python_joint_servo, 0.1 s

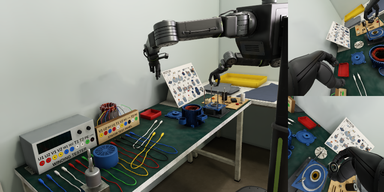R joints 25 36 -58 118 10 -77 56, 444 -91 203, 0 0 -100, 99 14 0, 29, tips 13 18 104, 20 59 105, 5 59 105, -8 35 47, -18 34 43. L joints 90 74 -106 101 100 -39 -22, 510 324 322, -1 0 -100, -75 66 0, 45, tips 13 -11 104, 20 -68 105, 5 -68 105, -8 -34 55, -18 -33 50. Torso joints 869. Base. Camera -596 1105 627, 82 -50 -29, -54 -84 -8
right.servo_j([0.445, 0.621, -1.008, 2.055, 0.176, -1.347, 0.980])
right.gripper.move(0.029)
right.move_thumb(0.013, 0.018, 0.104)
right.move_index(0.020, 0.059, 0.105)
right.move_middle(0.005, 0.059, 0.105)
right.move_ring(-0.008, 0.035, 0.047)
right.move_little(-0.018, 0.034, 0.043)
left.servo_j([1.566, 1.293, -1.847, 1.761, 1.748, -0.681, -0.380])
left.gripper.move(0.045)
left.move_thumb(0.013, -0.011, 0.104)
left.move_index(0.020, -0.068, 0.105)
left.move_middle(0.005, -0.068, 0.105)
left.move_ring(-0.008, -0.034, 0.055)
left.move_little(-0.018, -0.033, 0.050)
torso.move(0.869)
base.move(0.000, 0.000, 0.000)

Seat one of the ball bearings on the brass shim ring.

right.servo_j([0.396, 0.586, -1.044, 1.931, 0.093, -1.233, 1.011])
right.gripper.move(0.014)
right.move_thumb(0.014, 0.033, 0.101)
right.move_index(0.019, 0.052, 0.104)
right.move_middle(0.005, 0.052, 0.103)
right.move_ring(-0.008, 0.036, 0.047)
right.move_little(-0.017, 0.034, 0.044)
left.servo_j([1.565, 1.293, -1.847, 1.761, 1.748, -0.680, -0.380])
left.move_index(0.020, -0.068, 0.106)
left.move_middle(0.005, -0.069, 0.105)
